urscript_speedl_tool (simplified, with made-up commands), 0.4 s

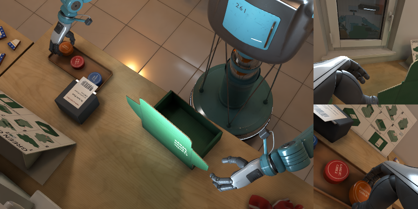R -406 1347 881, 2 100 3, -73 4 -69, 50, tips 15 13 124, 22 78 126, 4 78 126. L 163 1141 311, -58 71 41, 57 0 82, 44, tips 15 -18 124, 21 -77 126, 4 -76 125. Base. Camera 1382, -2 91 42, 100 2 0

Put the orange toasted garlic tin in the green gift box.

right: speedl(in_tool([0.000, -0.003, -0.066, 0.00, 0.00, 0.00]), a=5)
right: rq_move(162)
right: set_thumb([0.000, 0.000, 0.000])
right: set_index([0.000, 0.000, 0.000])
right: set_middle([0.000, 0.000, 0.000])
left: speedl(in_tool([0.000, 0.000, 0.000, 0.00, 0.00, 0.00]), a=5)
left: rq_move(138)
left: set_thumb([0.000, 0.000, 0.000])
left: set_index([0.000, 0.000, 0.000])
left: set_middle([0.000, 0.000, 0.000])
set_base([0.000, 0.000, 0.000])
